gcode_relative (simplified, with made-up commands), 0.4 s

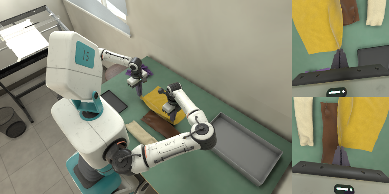R 446 -132 83, 0 0 -100, 100 1 0, 2. L 439 159 83, 0 0 -100, -100 -1 0, 2. Base. Camera -42 -532 1025, 40 52 -76, 74 -67 -7

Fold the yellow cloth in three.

T1 G91 G1 X22.4 Y1.6 Z-2.2 A0.0 B0.0 C0.0 S3.3
T2 G91 G1 X22.1 Y1.0 Z-2.0 A0.0 B0.0 C0.0 S3.1
